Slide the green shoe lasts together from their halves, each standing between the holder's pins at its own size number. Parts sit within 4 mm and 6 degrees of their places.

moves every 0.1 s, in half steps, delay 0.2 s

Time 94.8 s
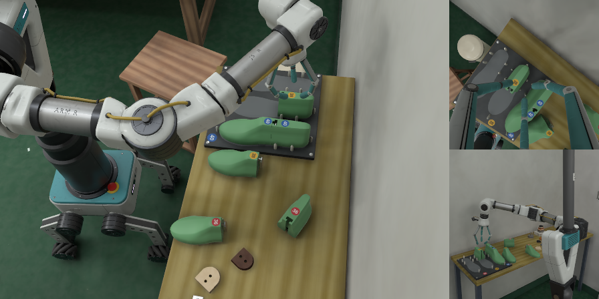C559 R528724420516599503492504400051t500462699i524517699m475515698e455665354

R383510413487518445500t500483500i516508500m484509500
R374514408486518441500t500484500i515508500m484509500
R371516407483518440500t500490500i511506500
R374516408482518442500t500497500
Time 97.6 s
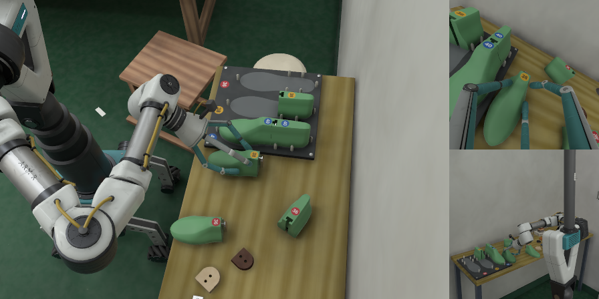C559 R496745383572566480473500404048t500463700i517509699m471520699e427680311

Rt500512498i493496497m511491498
Rt500512498i493496498m508492498
Rt500514497i492494497
Rt500515497i491491497m504492499
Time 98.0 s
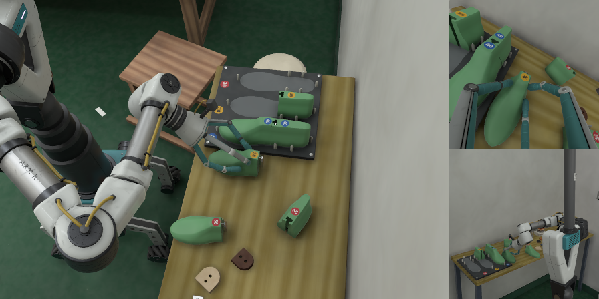C559 R496745383572566480473500404037t500466699i512508697m479516698e427680312

Rt500516496i491490496m505492498
Rt500517496i491489495m506491498
Rt500518496i490488495m506491498
Rt500519496i489486495m506491498
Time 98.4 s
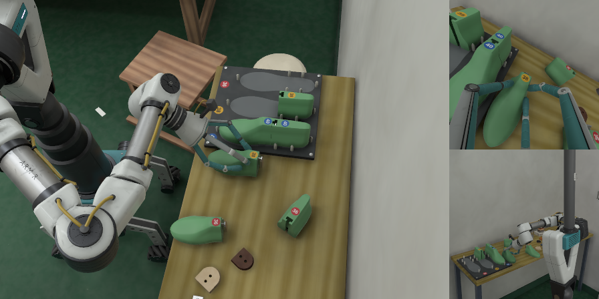C559 R496745383572566480473500404033t500467699i510508697m482515697e427680312

R498488501t500521495i489485494m505491498
R498468501t500522494i488484493m505491497e500478494
R499432503500498504500t500523494i488482492m506490497
R500392506499496509500t500524494i489479492m507490497
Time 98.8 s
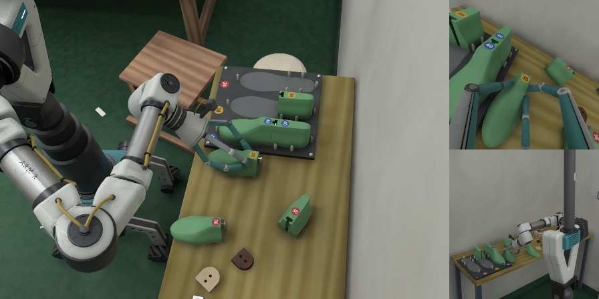C559 R496745383572566480473500404029t500468699i509507697m486513697e427680312

R506366526501494513500t500525493i490477492m509490496
R514360553500492515500t500527493i490476492
R524380588501490517500t500528492i490474491m510491496
R534414620500490520500t500530491i489473489
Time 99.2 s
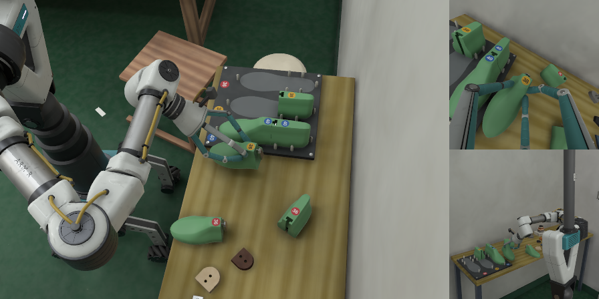C559 R496732384570569481475499403026t500468699i505508696m486511697e428672311

R538448642500490520500t500531490i488471488m511490495e590470616
R541470652500490520500i486470488m511490495e588480630
R541484652499490518500t500530491i486468487m512490495e577488635
R537496645498492516500e564496631
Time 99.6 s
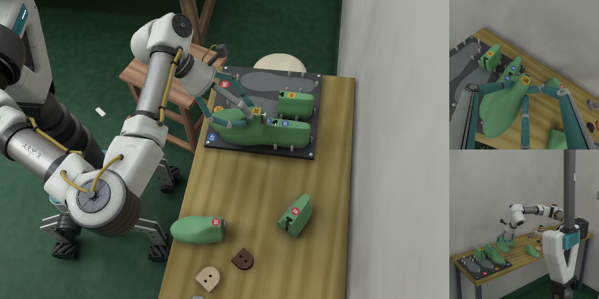C559 R501717400563576484480496402026t500469698i505508696m487511697e441664325

R531512619498492512500i486467486m510491495e546506604
R518530577e525516563
R507534536502496504500m508491496
R500522511
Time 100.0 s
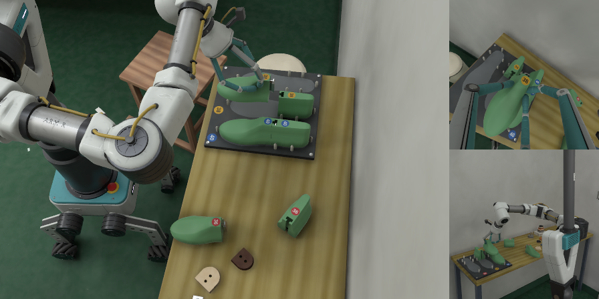C559 R507716424556582486485493401024t500468698i505508695m489510696e453662347

hold
Rm506492496
hold
hold
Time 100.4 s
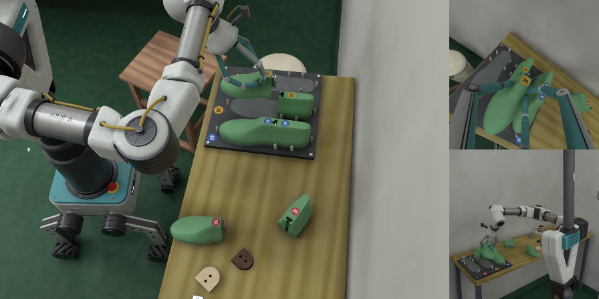C559 R508721429555583487487493401024t500468698i505507695m489510696e454664350

R509504501499498498500
R521514498498496496500t501531490m506492497
R526522495
R523526497499496498500
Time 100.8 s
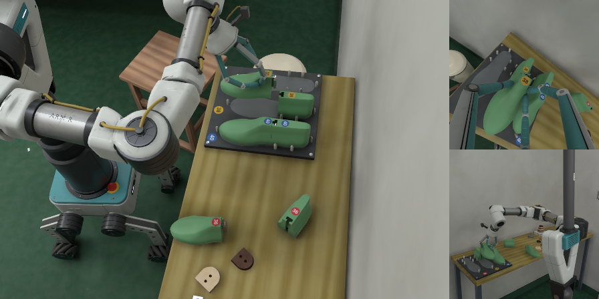C559 R509721429555583488487494401024t500468698i504507695m489510696e454665350

R514524498t501531490m505492497
R511522500
R510520498502500504500
R510520498503502507500
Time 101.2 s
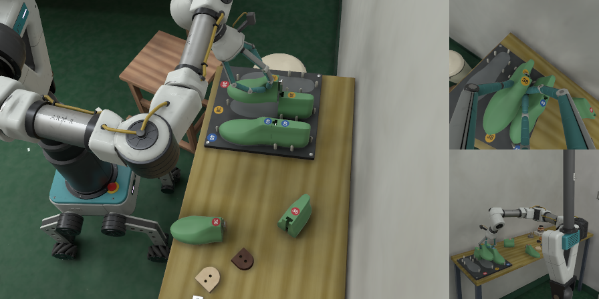C559 R513726428556582488489493401024t500468698i504507695m488510696e453667350

R511522495504502509500
R515526494503502507500t501532491i488469488m504493498
R515536494t501532490i489470488
R513546495
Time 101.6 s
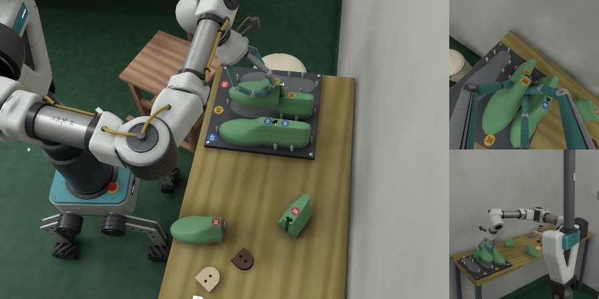C559 R514729428554583489489494401024t500467698i503507694m488509696e453669350

R510556493t500530492i482484490m520486490
R510564493
R510566493
R509572492
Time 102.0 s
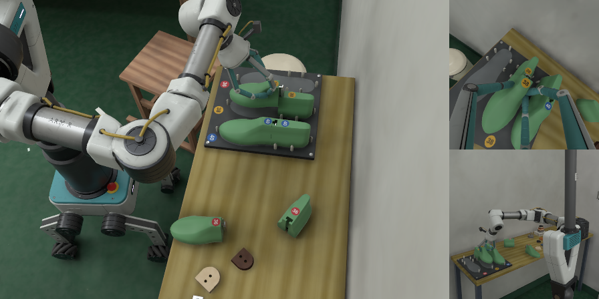C559 R514732428553584491490496401023t500470696i501509693m490510695e453671349

R508568492
R503562492
R503550492
hold
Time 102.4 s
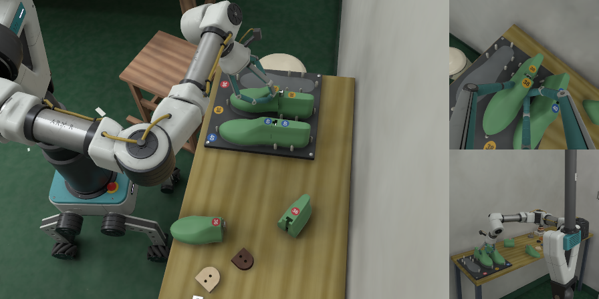C559 R514738429553584492490496401023t500471696i500510693m492511694e452674349

hold
hold
R505532491
R507536491
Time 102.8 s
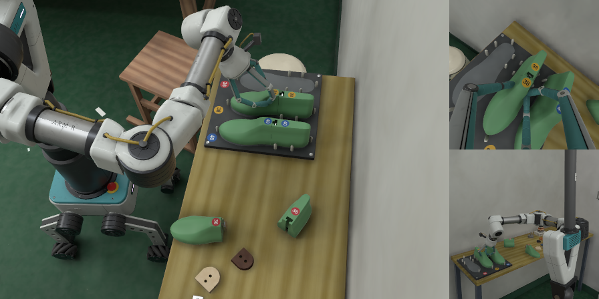C559 R514741429553584491490496401023t500470696i500510693m492511694e452676349

R507542491
R507540491
R505538491
R506536493
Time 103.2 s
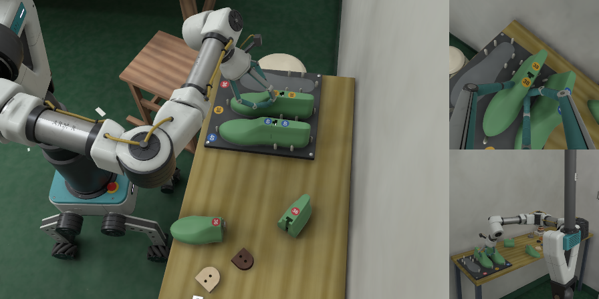C559 R515743428553584491490496401023t500470696i501510693m493512694e452676349

R502524495
R498510496495502504500
R496496500495500504500
R492486501i483480490
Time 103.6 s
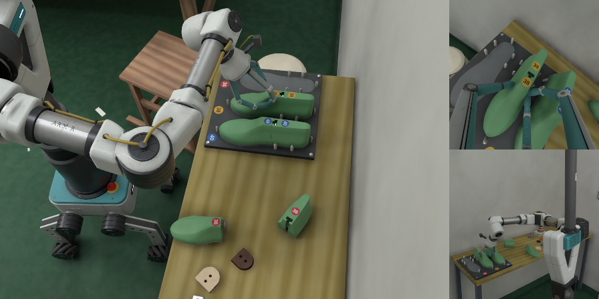C559 R514743428554584491490496401023t500471696i501511694m493512694e452677349

R490482502496498502500
R490482502
R492486501
R494496502t500528492
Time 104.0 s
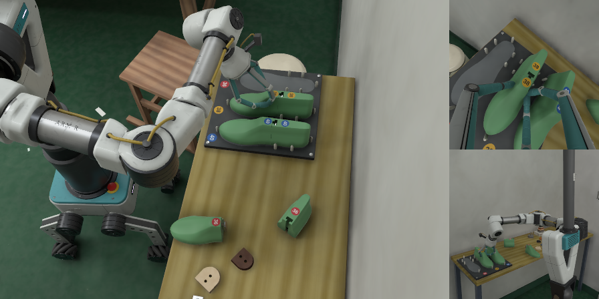C559 R514742428552585490491495401023t500471697i500510694m492512695e453675349

R496504502
R496508502
hold
hold
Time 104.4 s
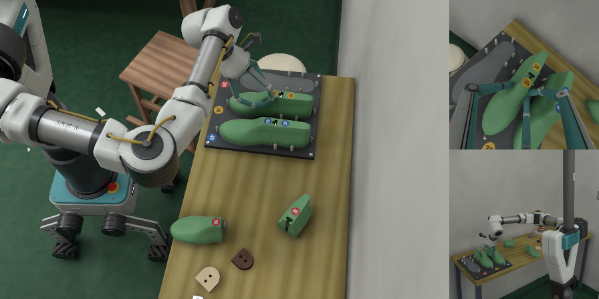C559 R514742428552585490491494401023t500470697i500510694m492511695e453675349

Rt500522495i488487493m512488494
R498496501t500507498i496495498m504496498
R498478501t500499500i501500500m499500500
R497450499t500499500i501501500m499501500
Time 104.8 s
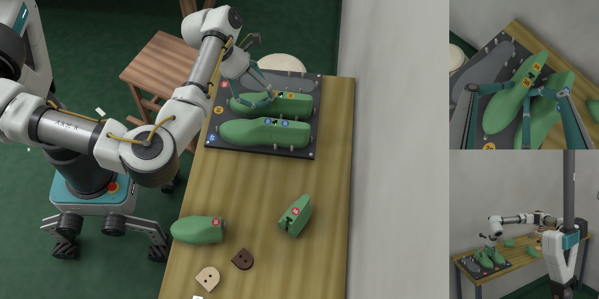C559 R513742428552585490491494401023t500470698i500510694m492511695e453675349

R500410494t500499500i501501500m499501500
R500384478500496500500t500499500i502501500m499501500
R508398436500482500500t500494501i510503502m491504502
R513428392502468499500t500487501i524508504m481507503
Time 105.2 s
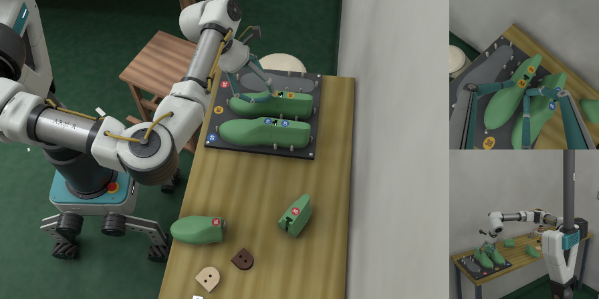C559 R513733428552585490491494401027t500468698i502511695m490513695e453672349

R518468353502454499500t500483501i531511504m477509503
R520492337504446498500t500482501i529511503m478509502
R522508332504440498500t500483501i523510501m481509501
R522512332504438498500t500483500i518509500m483508500
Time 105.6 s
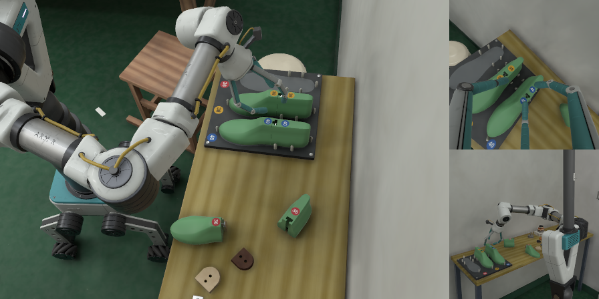C559 R516722411553585501509495401070t500451699i530521699m468521699e445666332

R525512333504438498500t500483500i516508500m484508500
R525514333504438498500t500491500
R528514334504440498500t500498500
R528512334504440498500t500503500m498501500
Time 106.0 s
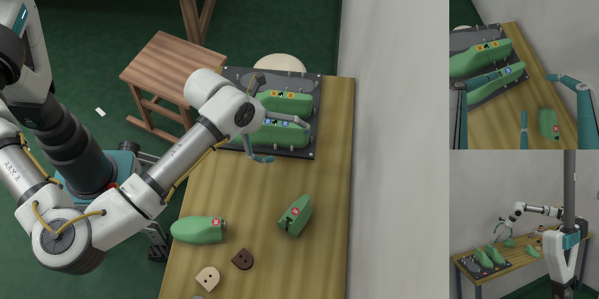C559 R520724384550584521542498409120t500428700i555532700m445532700e424670307

R527512339504444498500t500504500
R525512348504450498500t500504500
R520508379504466498500t500503500
R513504412501480497500
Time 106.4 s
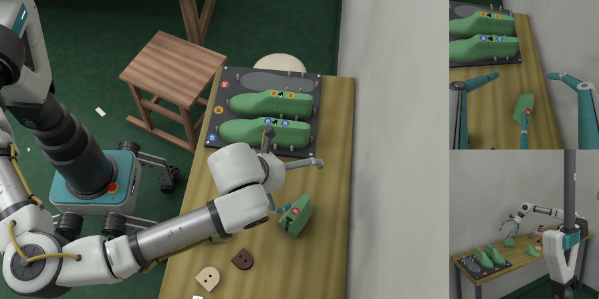C559 R524727358540584538569500428122t500431700i558533700m442534700e412674299

R504502453
hold
hold
R499498503
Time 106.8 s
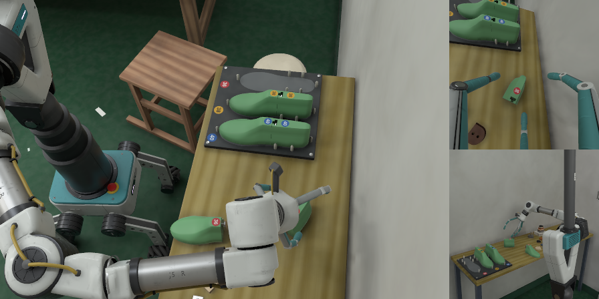C559 R526728343535583544578500437121t500433700i558533700m442534700e412676299

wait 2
R500504504t500505500i496498500m505497500
R502516506500498500500t500511500i491495500m509494500
R506542508t500512500i491494500m510494500
R509562511t500512500i490494500m510494500
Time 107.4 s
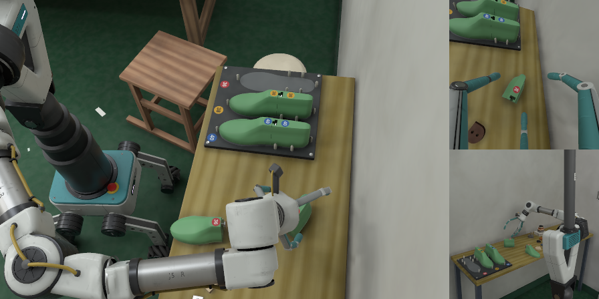C559 R526728343536583543577500437119t500434700i557533700m443533700e412676299

R508572514t500512500i490494500m510494500
R507564512498500501500t500512500i490494500m510494500
R505548511t500512500i490494500m511494500
R503530507t500512500i489494500m511494500
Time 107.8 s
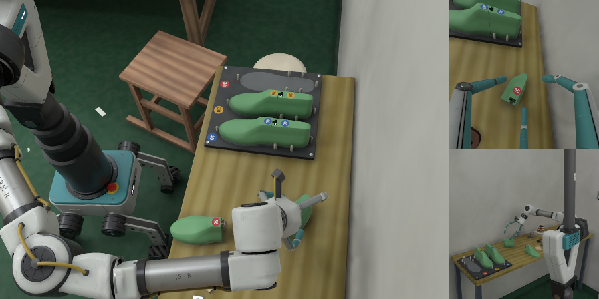C559 R528737344535583544578500437086t500451700i543525700m457525700e413680301

R498516505500500500500t500512500i489494500m511494500e503504503
R495506504t500512500i489494500m511494500
R495500504t500513500i489494500m511494500
R495498504t500500499i489494500m511494500
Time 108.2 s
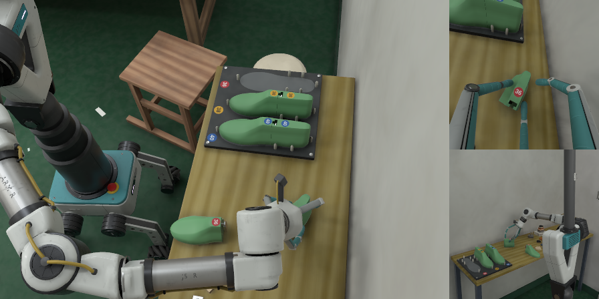C559 R528744345535583543578500438054t500468700i530517700m471517700e414682302

R495498504i489493500m510492500
R495498504t500508498i495497498m504495498
Rt500519496i487493494m512491494
Rt500528493i478487489m522485489
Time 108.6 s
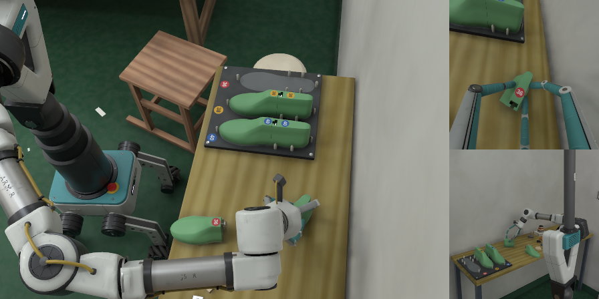C559 R528745346535583544578500438032t500471699i516509700m484512700e414682302

Rt500527491i476482487m525481487
Rt500526491i480480488m515482491
Rt500526491i482480489m510483494
R497496503i483479490m508483495
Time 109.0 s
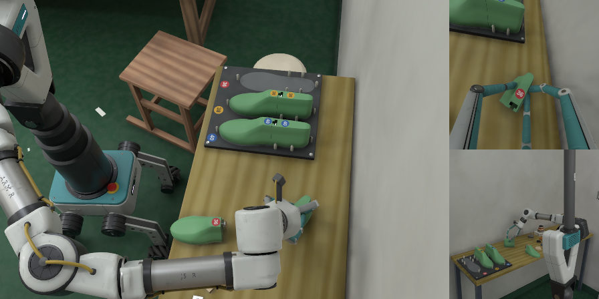C559 R528745346535583544578500438020t500476699i509511697m495511695e414682302

R497486503
R497468503t500527491i484478490
R499434503
R498398505i486478490m508483494
R499374522500502500500
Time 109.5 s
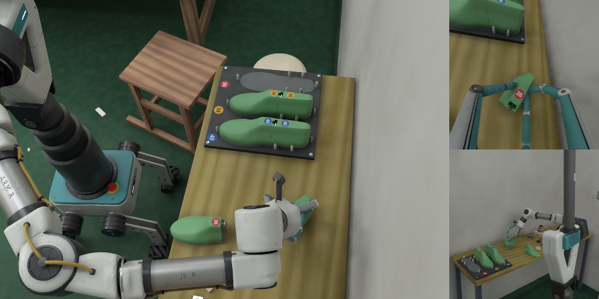C559 R528743346534583544578500438020t500476699i508510697m495510696e414681302

R501368548500508500500i486477490m507483495
R504388585500518500500
R505422620498528501500t500528490i487476490m506483495
R506458643498536501500
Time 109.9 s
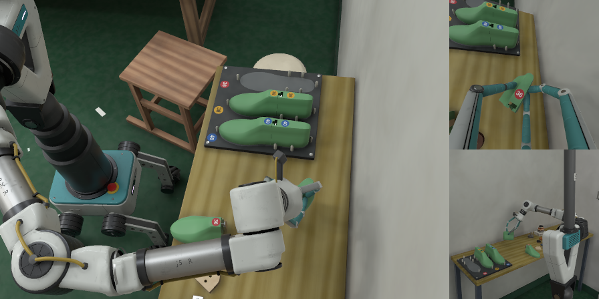C559 R528724350536583543577500436019t500476699i508510697m494510696e415675301

R507480656500540500500i488476491m505484496e549478534
R507492660500544500500
R508496662500544500500i488475491m504484497
R508498662500546500500
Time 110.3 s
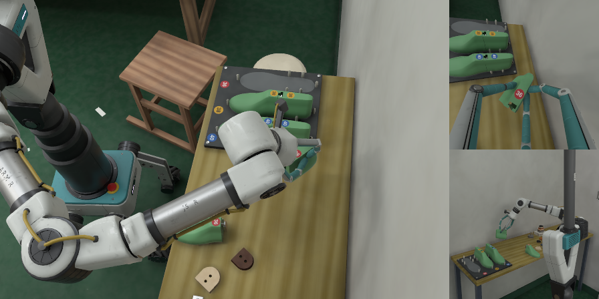C559 R530717372543584534562500422020t500476699i508510697m494510696e420670304

R508500662500544500500t500529490i489475491m503484497
R508500662500546500500
R508498662500546500500i490474490
R508498662500546500500
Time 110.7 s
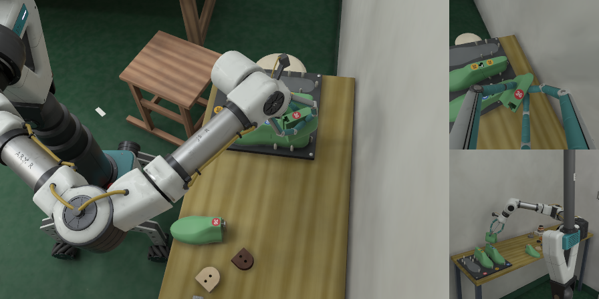C559 R532717398550584522541499409020t500475699i508510697m493510697e433666316

R508498662500546500500
R510500661500544500500t500530489i490474491m502485497
R510500661500544500500
R508518647500540500500
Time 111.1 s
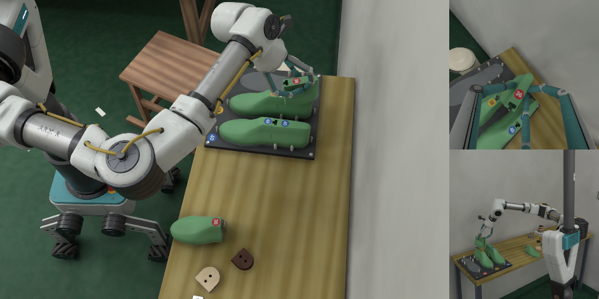C559 R534718423553584508516499401020t500475699i508510697m493510697e449662338

R507546623499534498500
R504566585499524498500m501484497
R501570548499514498500
R499552518
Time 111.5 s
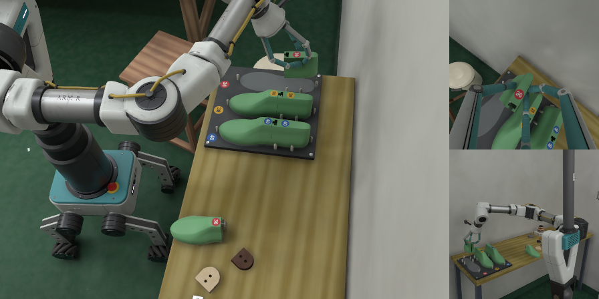C559 R536722446553584496494499400020t500475699i508510697m493510697e458661366

hold
hold
R496500502i491475491m500484497
hold
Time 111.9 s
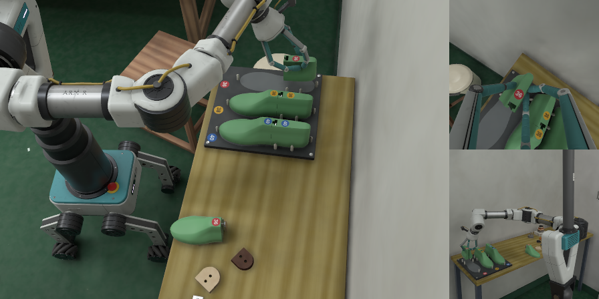C559 R537731449554584493489499401020t500475699i508509697m493509697e459665374

hold
hold
R503506501498500510500
R504518500494498518500
R507528501494498518500
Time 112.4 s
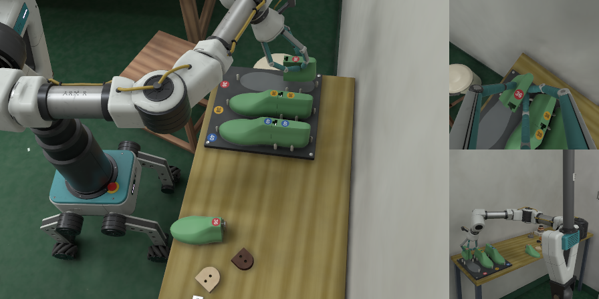C559 R536731449554584493490499401020t500475699i508510697m492509697e459666373

R503532503
R500530500499500503500
R498526501
R498524501502502499500
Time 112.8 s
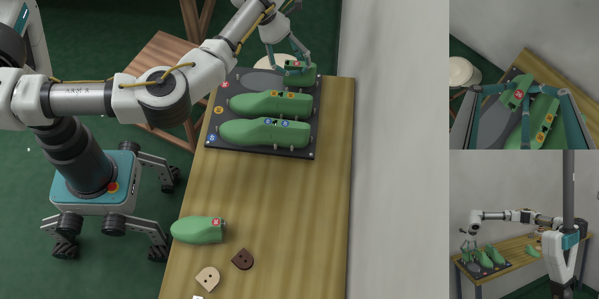C559 R537736449546588492491495401020t500475699i508510697m492509697e459667378

R501518502
R498512501
hold
hold
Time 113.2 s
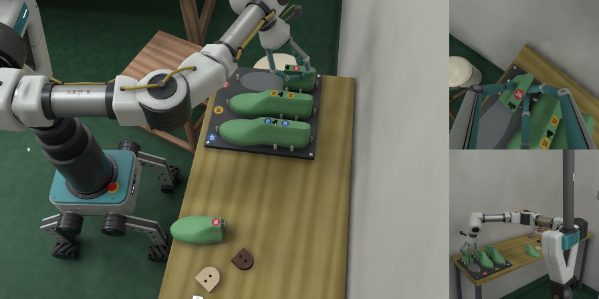C559 R537741449546588492490496401020t500475699i508510697m492509697e459670378

hold
hold
R499498503t500516496i494491497m501493499
R499492503t500501500i499500500m500500501
R499476503t500499500i501500500m499500500
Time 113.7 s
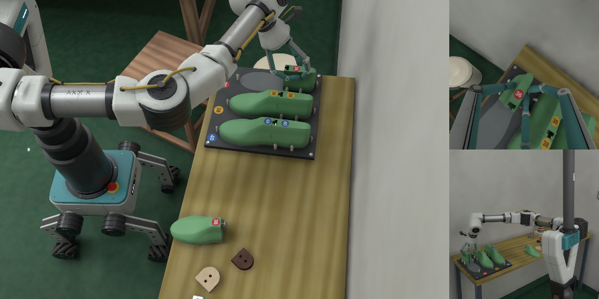C559 R537741449546588492490496401020t500475699i508509697m493509697e459670378

R498454501t500498500i502500500m499500500
R496418495t500499500i502500500m498501500
R487396484t500498500i503501500m497501500
R466410451499500498500t500492500i513506501m486506501
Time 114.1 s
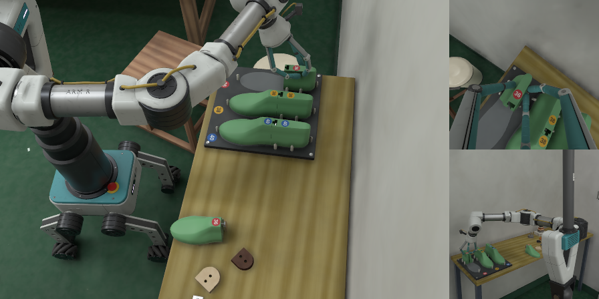C559 R537737449546588492490496401024t500472699i509511697m491510697e459669378

R444440415t500486500i520508501m480508501
R428472385500500496500t500483500i522509501m478509501
R418492374502500495500t500483500i519508501m481509501
R415500371501500493500t500483500i517508501m483509501
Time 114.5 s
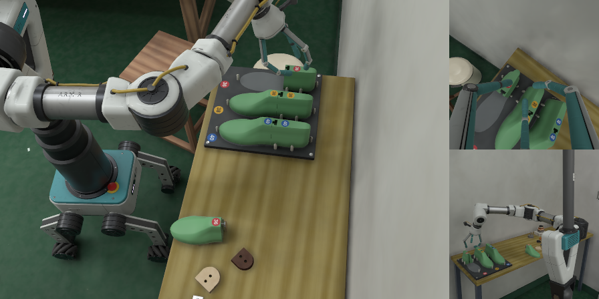C559 R532724440547588492490496401055t500460699i526517698m474517699e458661369

R416504373500500494500t500484500i516508500m484509500
R416504373500500494500t500484500i516509500m484508500
R416504373500500494500t500489500i512507500m488506500
R416504373500500494500t500496500
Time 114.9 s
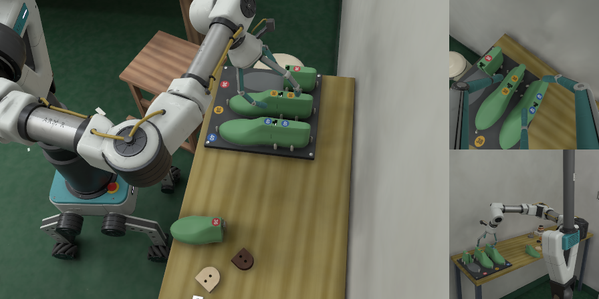C559 R519724418552585493490498401104t500437699i549528699m451529700e451661343

R416504373500500494500t500501500
R416504373t500503500
R416504373500498496500
R417504375500498494500e365500386
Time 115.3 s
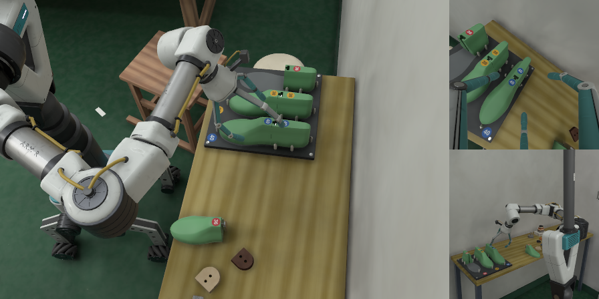C559 R506724397555583494490499400122t500431699i558533700m442533700e438662321

R416504373500500494500
R417504375500500494500
R416504373500500494500
R416504373500498494500
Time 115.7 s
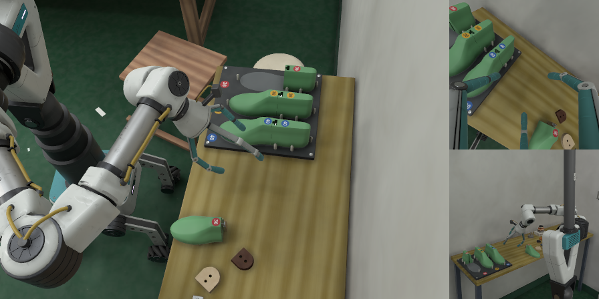C559 R492725376559581494491499400121t500433699i558533700m442533700e416663301

R417504375500500494500
R421502379500500496500
R426502388500500496500
R439500408
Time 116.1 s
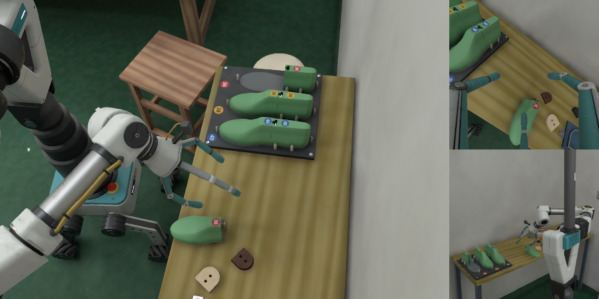C559 R479726354562579495492500400121t500433699i558533700m442533700e386663288

R455500434
R476498464
R489500485
hold
